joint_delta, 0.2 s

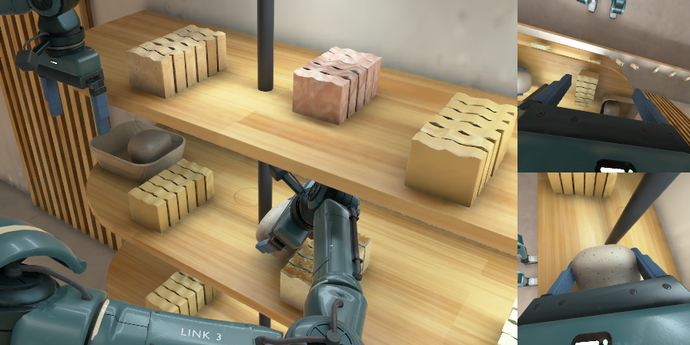R joints 65 57 -68 88 108 -55 102, 558 -214 1030, 30 65 -70, 92 -2 38, 94. L joints 121 31 -94 100 118 -96 70, 406 96 1222, 0 0 -100, 0 100 0, 110. Torso joints 472. Camera -114 -639 1653, 69 48 -54, 57 -82 0

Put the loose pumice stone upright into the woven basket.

R500505499513488509499490 L500500500501500500500500
